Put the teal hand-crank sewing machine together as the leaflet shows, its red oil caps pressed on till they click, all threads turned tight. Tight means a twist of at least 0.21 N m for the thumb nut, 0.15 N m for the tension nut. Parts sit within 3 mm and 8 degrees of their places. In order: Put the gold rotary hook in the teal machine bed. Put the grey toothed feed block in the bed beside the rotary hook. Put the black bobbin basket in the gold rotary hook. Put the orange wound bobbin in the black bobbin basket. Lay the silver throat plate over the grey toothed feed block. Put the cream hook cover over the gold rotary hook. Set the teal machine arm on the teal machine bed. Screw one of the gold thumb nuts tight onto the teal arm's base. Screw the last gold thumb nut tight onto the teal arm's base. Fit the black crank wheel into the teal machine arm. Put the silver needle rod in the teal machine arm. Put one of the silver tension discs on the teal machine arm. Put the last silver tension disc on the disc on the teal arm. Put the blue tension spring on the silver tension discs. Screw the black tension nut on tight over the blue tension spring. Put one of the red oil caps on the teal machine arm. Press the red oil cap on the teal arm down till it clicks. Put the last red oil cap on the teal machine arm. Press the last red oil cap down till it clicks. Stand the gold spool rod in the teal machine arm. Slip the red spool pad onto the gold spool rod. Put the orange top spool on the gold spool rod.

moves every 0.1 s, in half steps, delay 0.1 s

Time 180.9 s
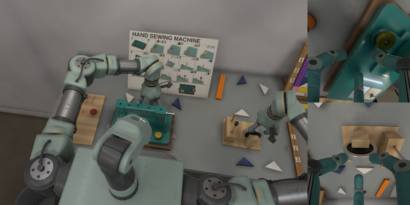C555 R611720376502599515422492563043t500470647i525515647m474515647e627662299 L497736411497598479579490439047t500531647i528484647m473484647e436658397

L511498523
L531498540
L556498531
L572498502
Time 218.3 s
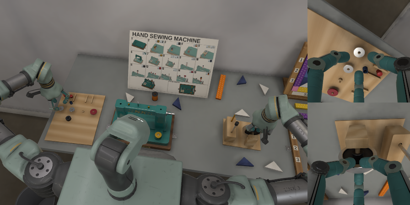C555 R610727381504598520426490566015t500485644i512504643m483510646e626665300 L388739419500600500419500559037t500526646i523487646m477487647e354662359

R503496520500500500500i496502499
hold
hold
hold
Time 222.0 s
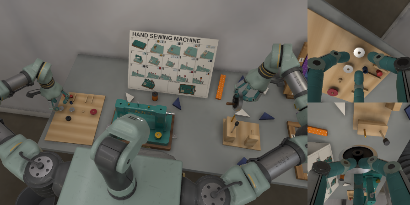C555 R591696400477597501448489416013t500487644i510503643m483510646e617652331 L388739419500600500419500559037t500526646i523487646m477487647e354662359

R460486497501446501500
R460488497500448500500i492503497
R460488497501448501500
R460490497501448501500
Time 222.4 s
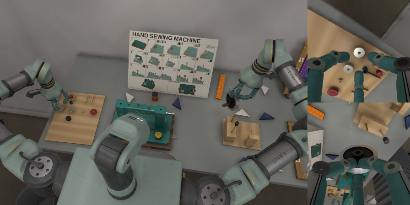C555 R585694400477597495474489404013t500487644i510503643m483510646e615650335 L388739419500600500419500559037t500526646i523487646m477487647e354662359

R460492494501446501500
R460492494503446500500
R460492494503446500500
R460492494503448500500
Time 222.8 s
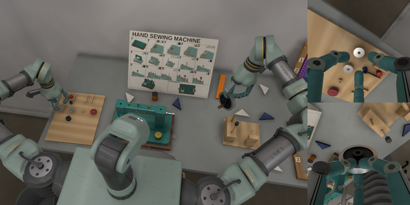C555 R579693400479597490503490401013t500487644i510503643m482510646e612647339 L388739419500600500419500559037t500526646i523487646m477487647e354662359

R460494491501448501500
R460496491501448501500
R460496491501446501500
R460498491501446501500
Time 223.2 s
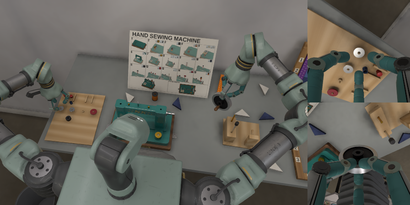C555 R572693399482597485531491405013t500487644i510503643m482510646e610645342 L388739419500600500419500559037t500526646i523487646m477487647e354662359

R460498491503446500500
R462498490503448500500
R462498490503448500500
R462500490501448501500
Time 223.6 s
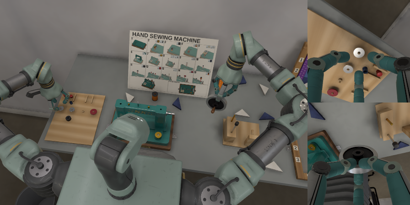C555 R566693398487598482557492418013t500487644i510503643m482510646e607643346 L388739419500600500419500559037t500526646i523487646m477487647e354662359

R462500490501450501500
R472500491501462501500
hold
hold
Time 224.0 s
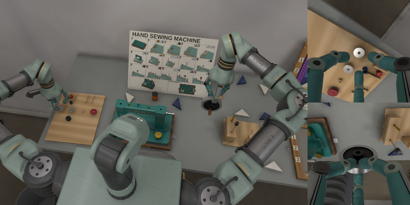C555 R561693397492598480576493436013t500487644i510503643m482510646e604641349 L387739419500600500419500559037t500526646i523487646m477487647e354662359

Rt500503499i492504498m516492492
hold
hold
R489498494500484500500i491503497m516491492
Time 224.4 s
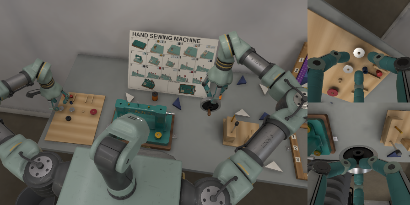C555 R560693397493598480579493439013t500487644i510504643m483510646e603641349 L388739419500600500419500559037t500526646i523487646m477487647e354662359

R477500491501468499500
R466500489503454500500
R463502489503448500500
R460502489503446500500
